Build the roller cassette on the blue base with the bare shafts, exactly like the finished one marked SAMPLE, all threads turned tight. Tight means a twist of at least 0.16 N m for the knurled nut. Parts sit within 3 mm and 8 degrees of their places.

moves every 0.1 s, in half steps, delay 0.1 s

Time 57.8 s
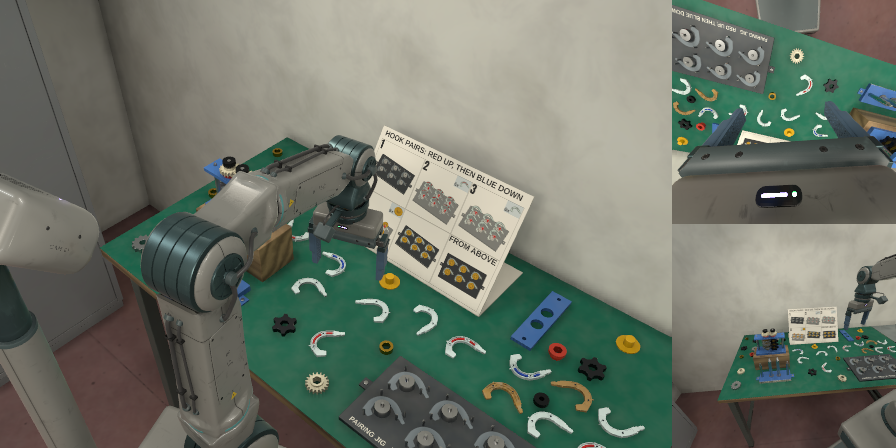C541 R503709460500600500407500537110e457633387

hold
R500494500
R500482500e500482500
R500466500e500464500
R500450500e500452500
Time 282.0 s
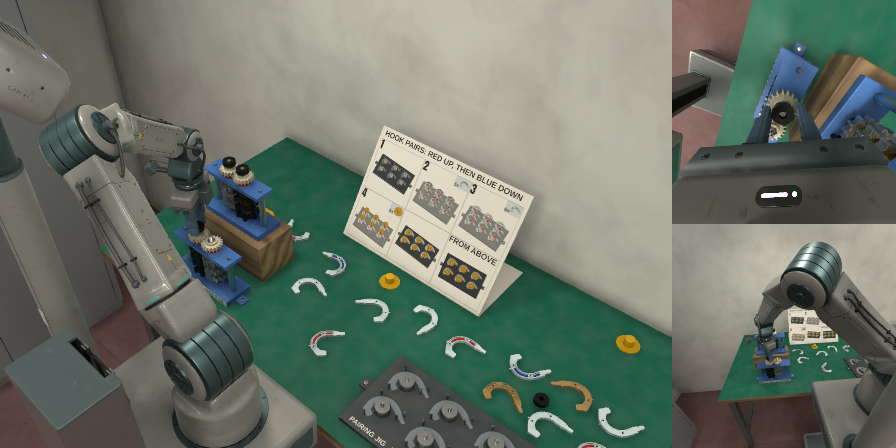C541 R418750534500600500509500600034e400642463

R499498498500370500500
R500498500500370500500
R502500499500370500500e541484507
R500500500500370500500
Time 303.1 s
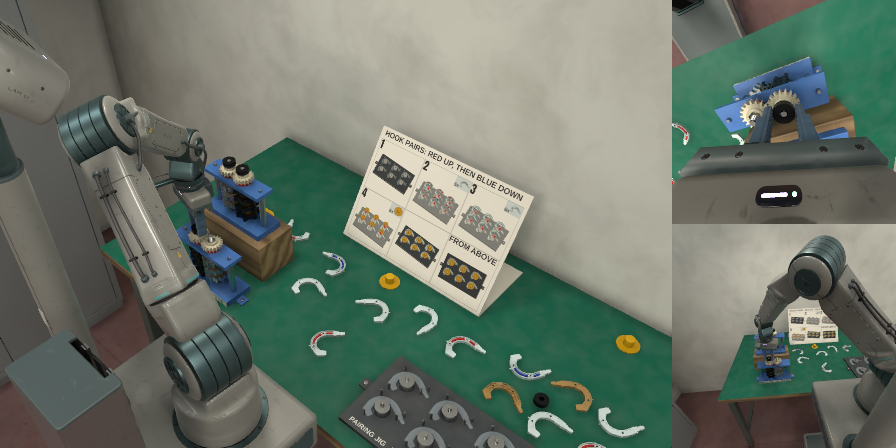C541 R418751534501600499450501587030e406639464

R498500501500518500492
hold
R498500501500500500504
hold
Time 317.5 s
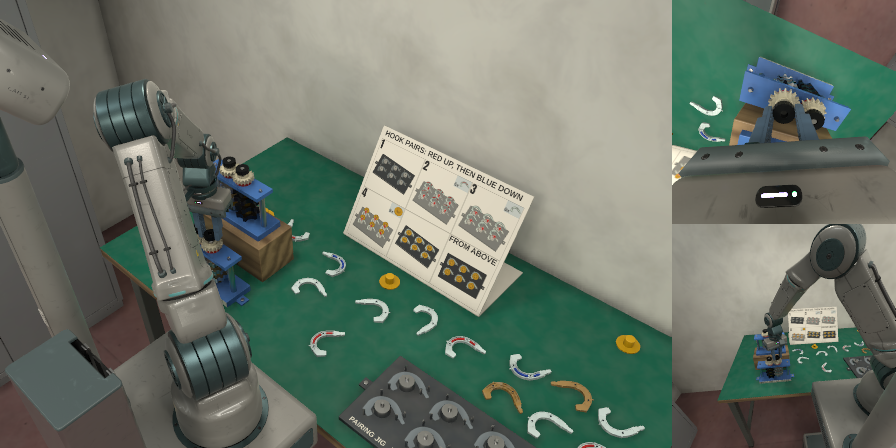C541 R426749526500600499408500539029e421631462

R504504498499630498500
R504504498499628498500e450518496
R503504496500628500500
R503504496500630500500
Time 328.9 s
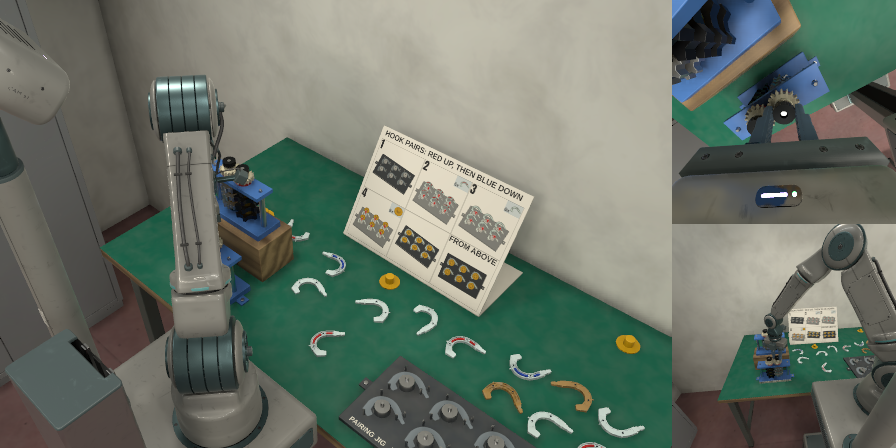C541 R426750526500600500513500401029e438629465

R501500497500628500500
R501500497500628500500e458502494
R503500496500630500500
R503500496499630498500
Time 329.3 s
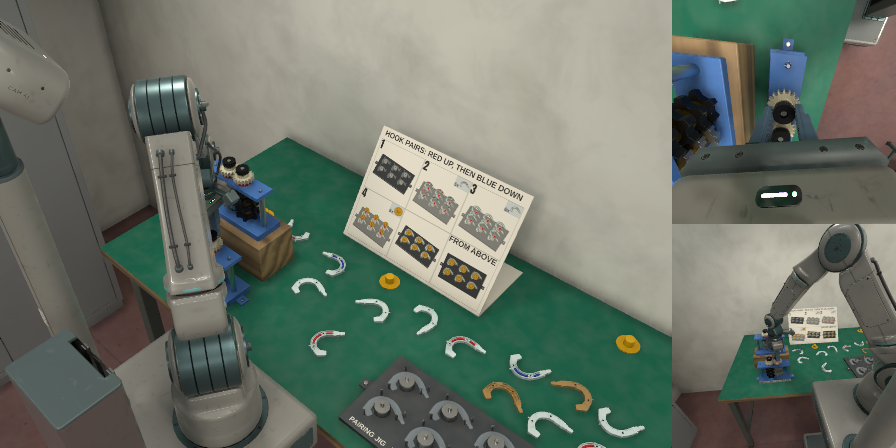C541 R426750526500600500440500420029e433629464

R503500496499628498500
R503500496499628498500
R501502497500628500500e456510494
R501502497498630501500
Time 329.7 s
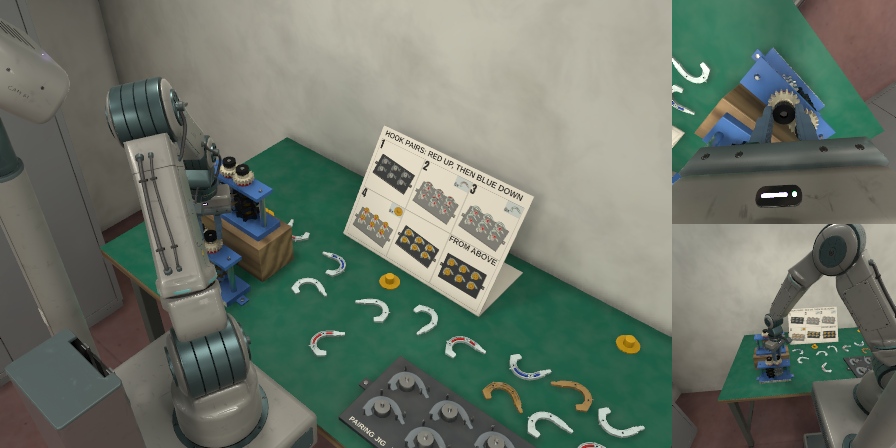C541 R426750526500600500400500496029e426630462

R501502497498630501500
R501502497500630500500
R501502497499628498500
R501502497499628498500e449518494
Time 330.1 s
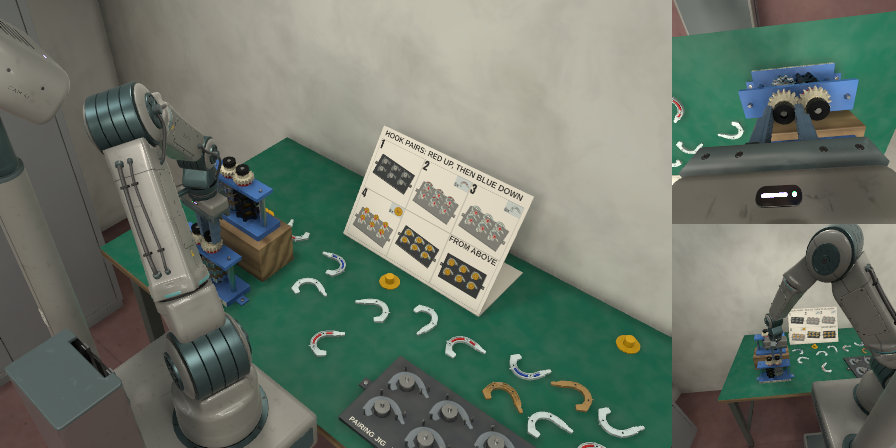C541 R426750526500600500434500575029e417632461

R501502497500628500500
R502502499500628500500
R502502499500628500500e448526497
R502502499500626500500
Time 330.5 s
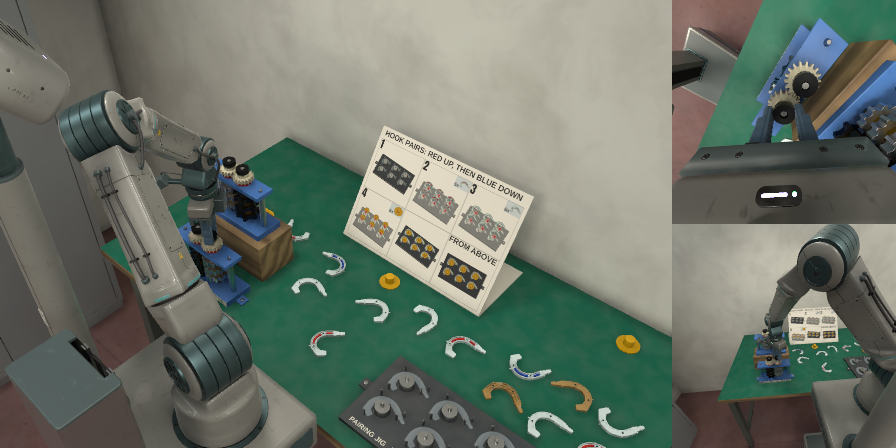C541 R426750526500600500516500599029e408635460

R502502499499616498500
R502502499499600498500
R502502499500572500500
R502502499500542500510
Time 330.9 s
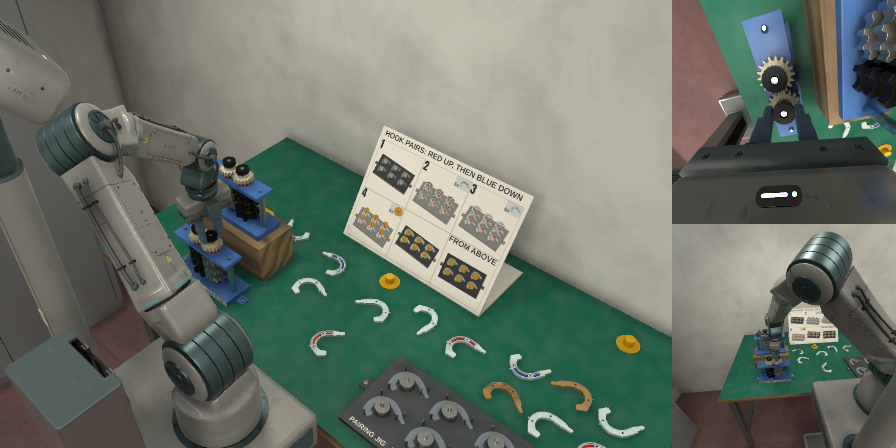C541 R426750526500600500582500557029e399640459

R502502499500518500506
R500500500499502498500
R500500500500474500500
R500500500500444500500e516490500
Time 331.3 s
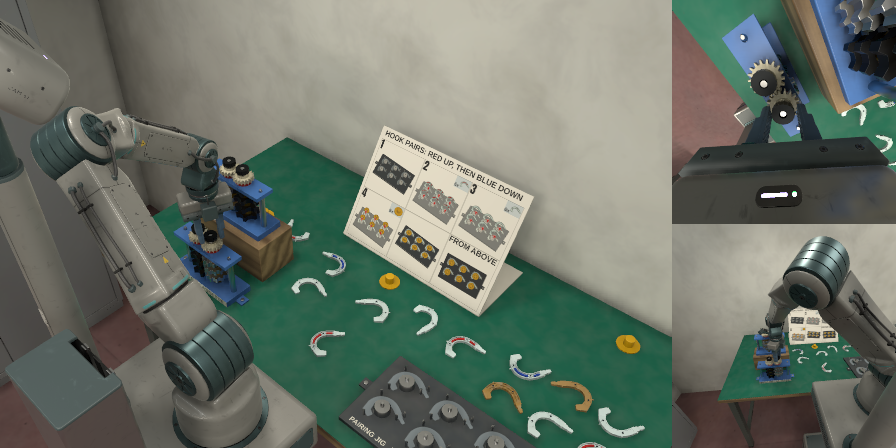C541 R426750526501600500591500542035e398641459

R502500499500410500500
R499498498500386500500
R500498500500374500500
R502498499500372500500
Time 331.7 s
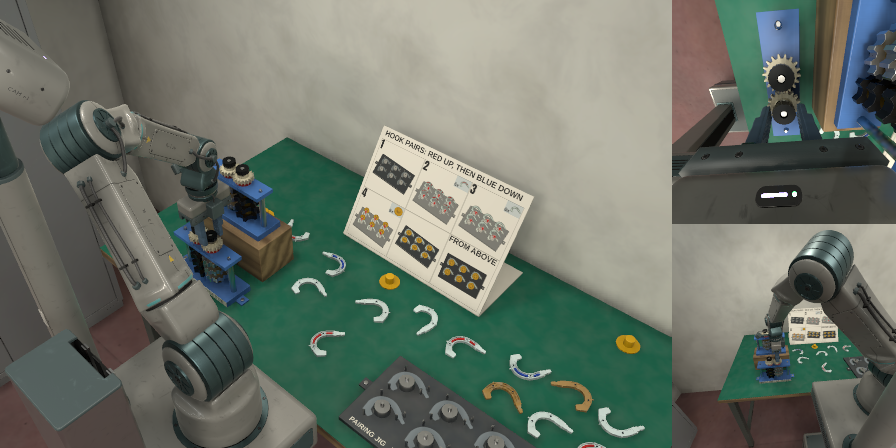C541 R426750526501600500556500583035e403638460

R500500500500372500500e544480506
R500500500500372500500
R500500500498372501500
R500498500498372501500
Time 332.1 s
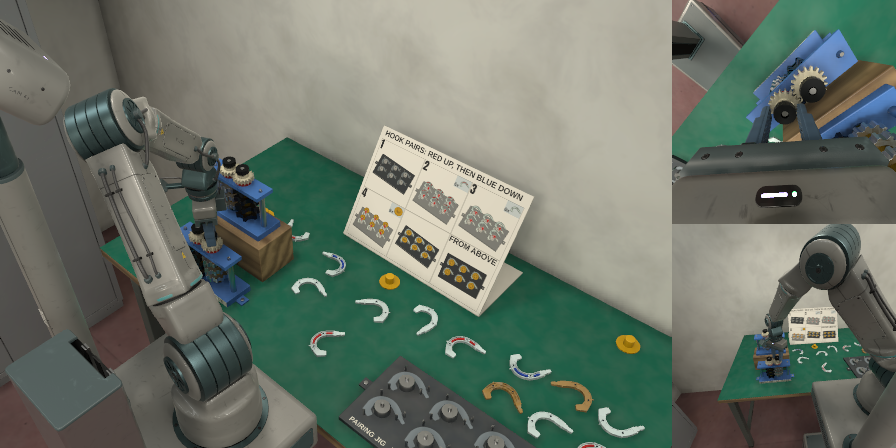C541 R427750526501600500472500596035e412634461

R500498500500372500500
R500498500500372500500e537490505
R500500500500372500500
R500500500500372500500
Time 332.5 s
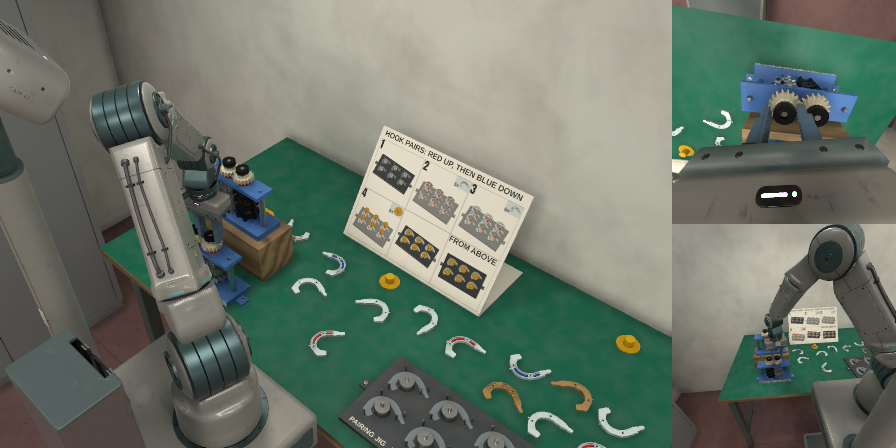C541 R427750526501600499404501528035e423631462

R500500500500374500500
R502500499500374500500
R500500500498372501500e535496506
R500500500498372501500
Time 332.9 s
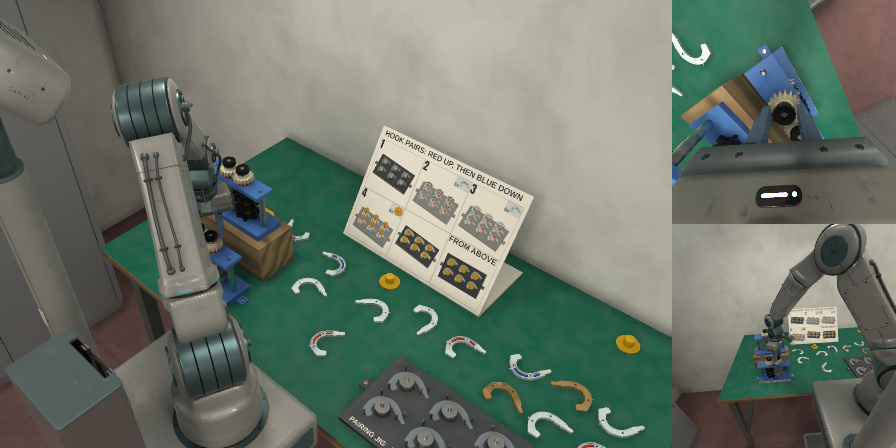C541 R427750526501600500417500444035e431629464

R499498498500372500500
R499500498500372500500
R502500499500372500500
R500500500500374500500e533500507
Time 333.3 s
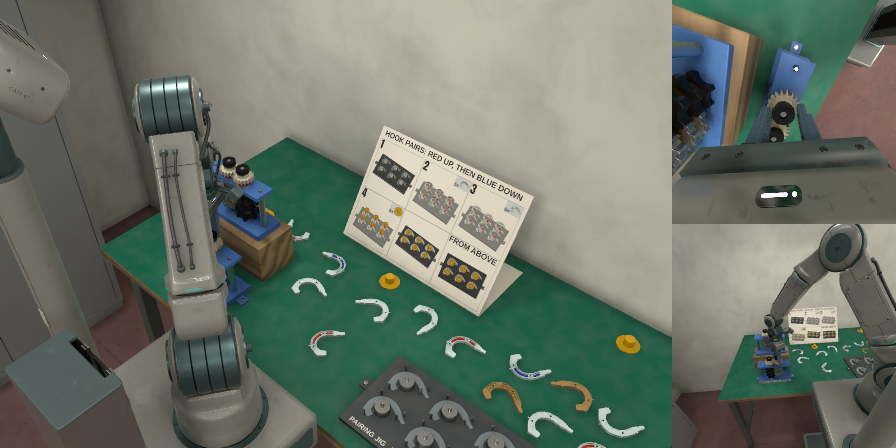C541 R426750526501600500480500402035e437629464

R500500500501384502500
R499500498500400500500
R502500499500430500500
R500500500500458500489
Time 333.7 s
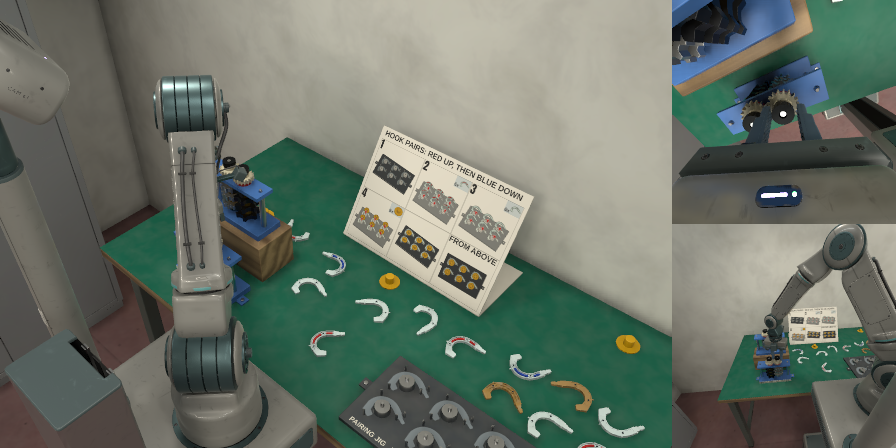C541 R426750526500600500556500417035e443629466

R500500500500482500500
hold
hold
R501500497498500501493
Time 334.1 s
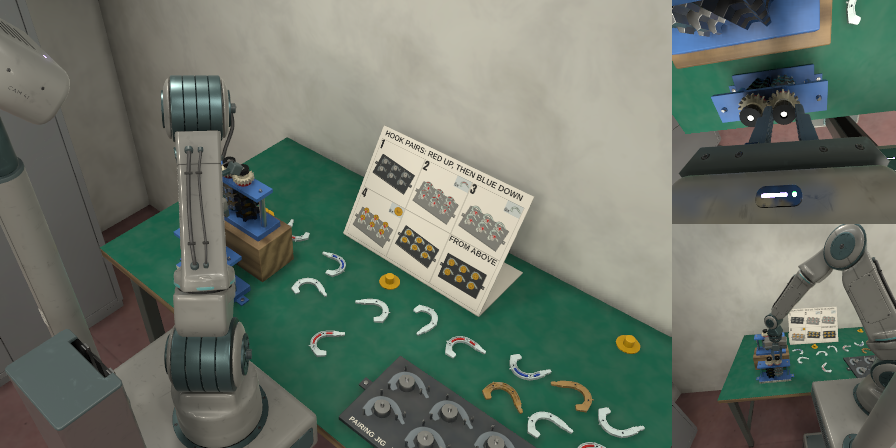C541 R426750526501600500571500430029e445629466

R501500497498500501504
hold
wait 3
R501500497500528500500
R501500497500558500500
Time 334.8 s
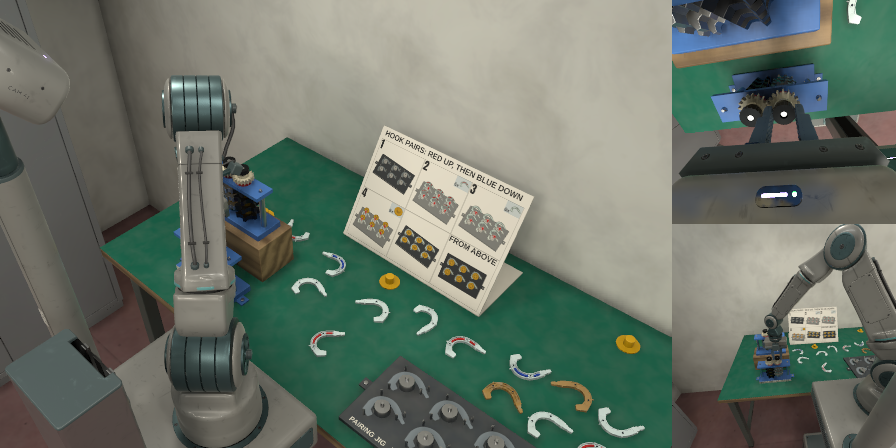C541 R426750526500600500571500430029e445630466

R501500497499592498500e467498493
R501500497499614498500
R501500497500628500500
R501500497500630500500
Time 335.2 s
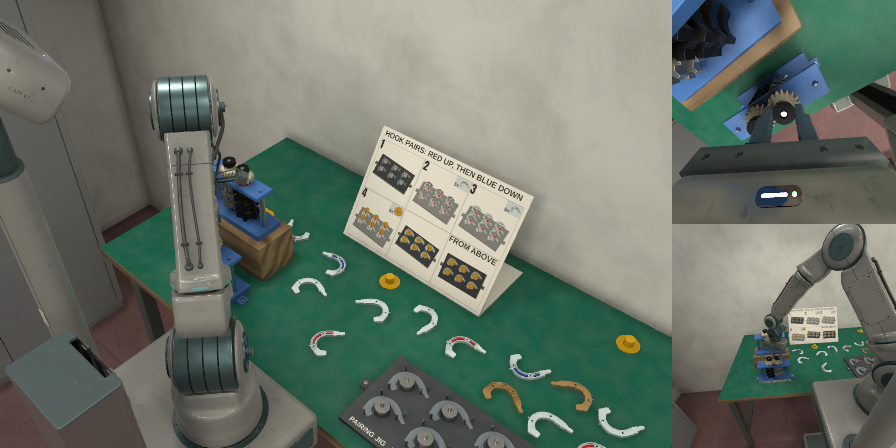C541 R426750526500600500524500403029e440629465

R501500497498630501500e458502494
R501500497498630501500
R501500497499630498500
R501500497497632499500
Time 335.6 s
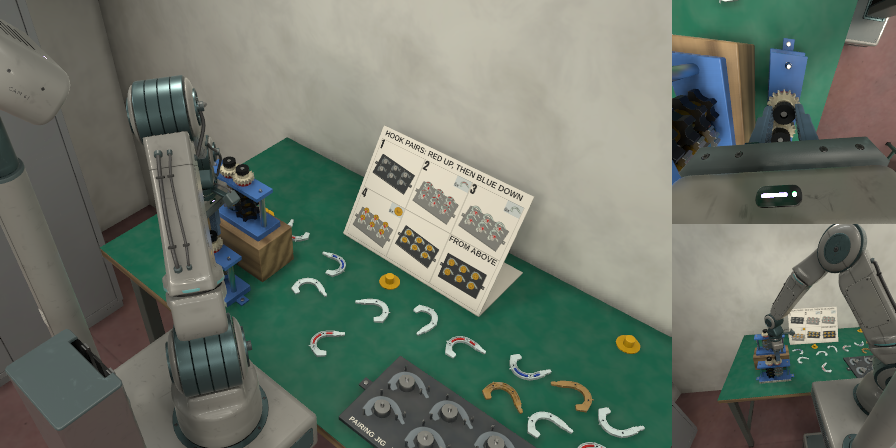C541 R426750526500600500441500420029e433629464

R501500497498632501500
R501500497500630500500
R501500497500630500500e456508494
R501500497500630500500
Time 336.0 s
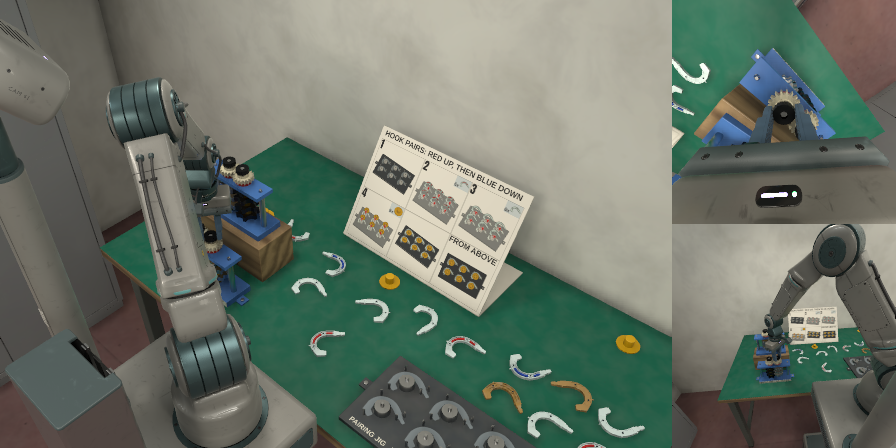C541 R426750526500600500400500496029e426630463

R501500497500630500500
R501500497500630500500
R501500497500630500500e451516495
R501500497500630500500
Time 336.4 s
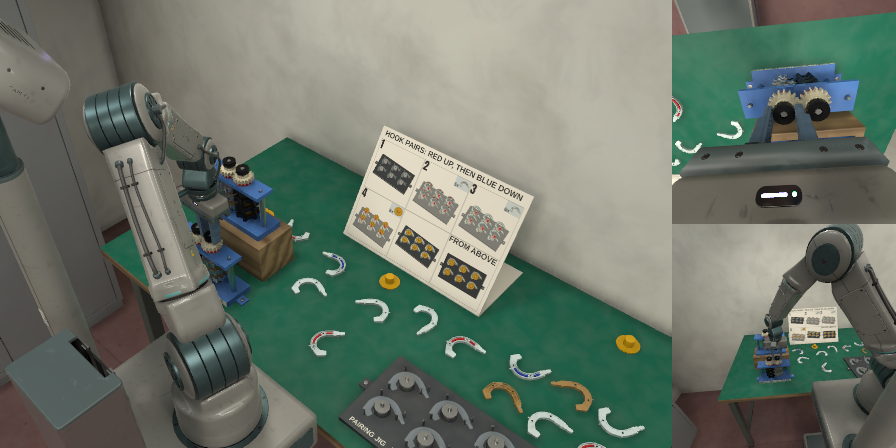C541 R426750526500600500433500574029e417632461

R502500499500630500500
R502500499500630500500
R502500499500630500500
R502500499500628500500e447528495
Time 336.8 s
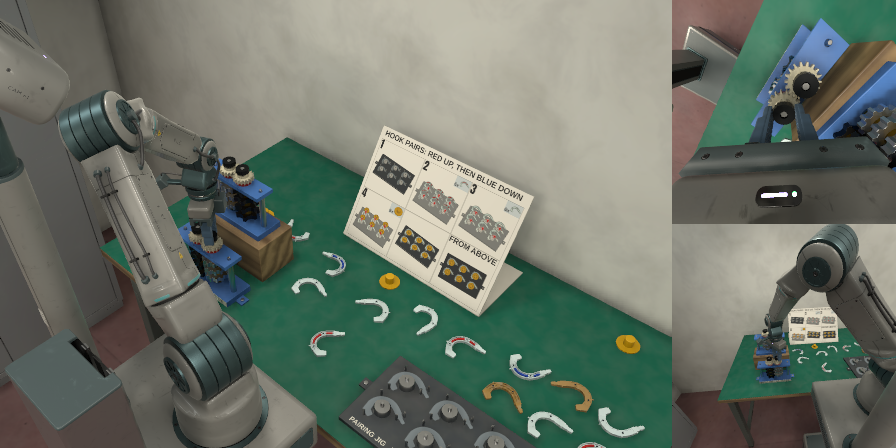C541 R426750526500600500526500597029e406636460

R502500499500618500500
R502500499499602498500
R502500499499570498500
R502500499500542500510
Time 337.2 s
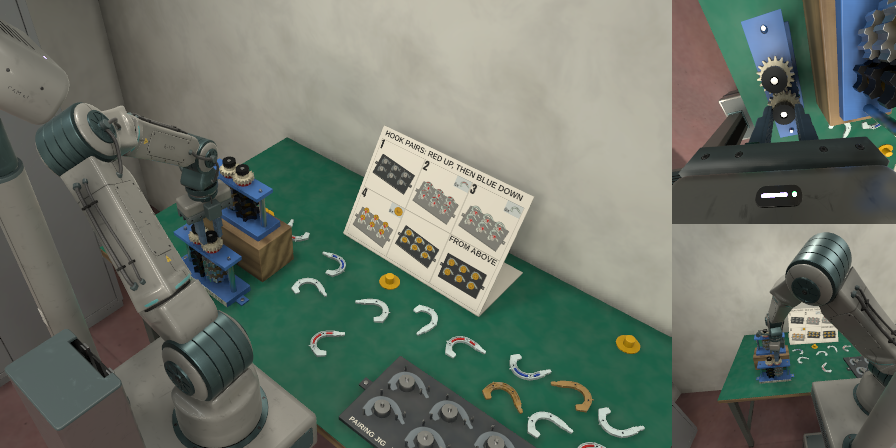C541 R426750526500600500582500557029e399640459

R502500499500518500506
R502500499500502500500
R500500500500474500500
R500500500500444500500
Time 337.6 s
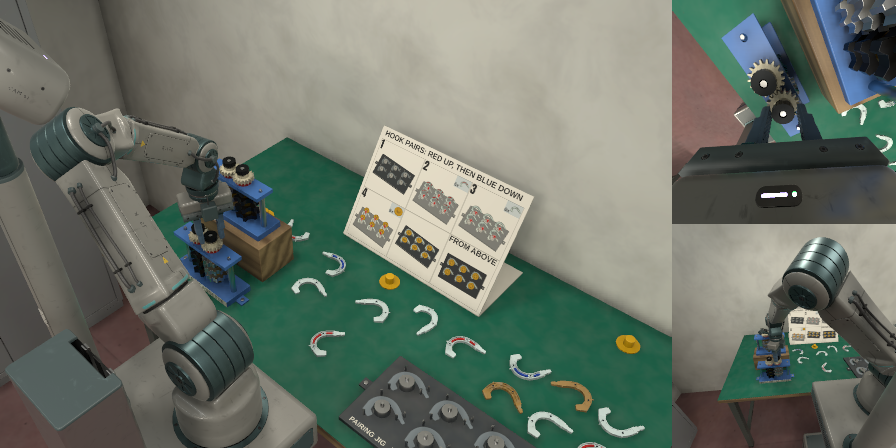C541 R427750526500600500591500542035e398641459

R500500500500410500500e529482503
R500500500500386500500
R500500500500374500500
R500498500500372500500
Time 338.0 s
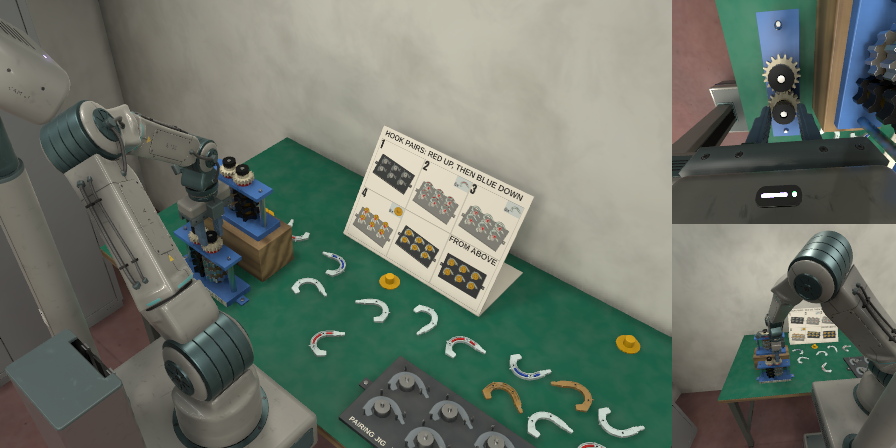C541 R426751526500600499556500583035e403638460

R500498500500372500500
R499498498500372500500
R502500499500372500500e541484505
R502500499500372500500
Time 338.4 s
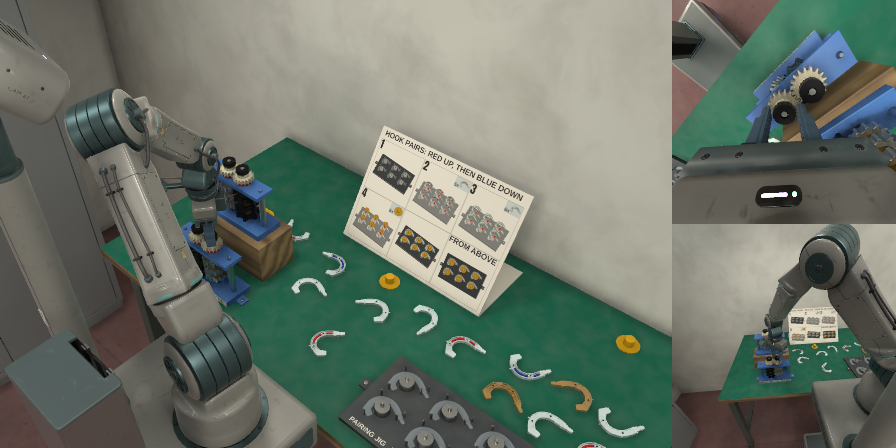C541 R426750526501600500472501596035e413634461

R500500500498372501500
R500498500498372501500
R500500500500372500500
R499500498500372500500
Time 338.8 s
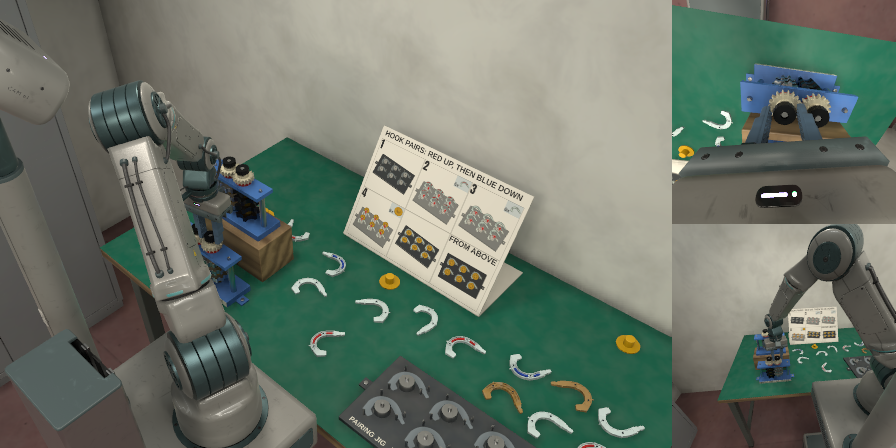C541 R427750526500600499404501528035e424631463

R499500498500374500500e534494504
R500498500500374500500
R500500500500372500500
R500500500498372501500
